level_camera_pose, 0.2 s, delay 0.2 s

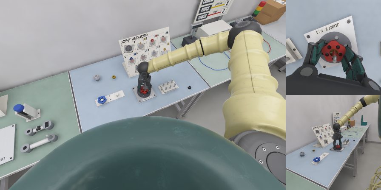R 12 817 531, 1 100 0, -98 1 20, 63. Base. Head -12 60. Camera 860, 0 86 51, 100 0 0
R503704383501600500402501520063 B500500500 E500500

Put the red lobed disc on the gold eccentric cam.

R503705383501600500402501520054
